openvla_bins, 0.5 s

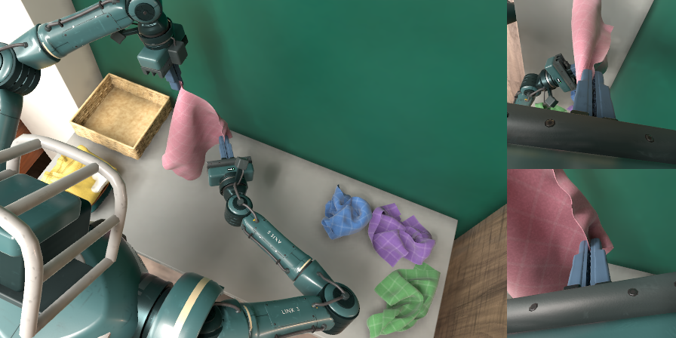R -77 -72 1088, -20 -81 54, 98 -13 17, 2. L -171 -191 920, 12 54 84, 38 -80 46, 2. Base. Camera 1911, 5 -48 -88

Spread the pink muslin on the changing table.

136 127 124 126 124 82 0 122 125 138 129 126 129 0 128 128 128
